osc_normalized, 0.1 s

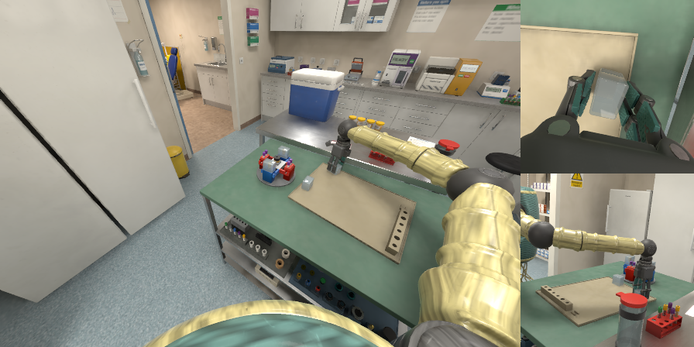R 817 -593 43, -1 -1 -100, 39 -92 0, 50. Base. Head -12 40. Camera 134 -19 648, 75 -15 -64, -20 -98 0

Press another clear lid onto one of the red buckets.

[0.000, 0.000, 0.000, 0.000, 0.000, 0.000, 0.10, 0.000, 0.000, 0.000, 0.000, 0.000]
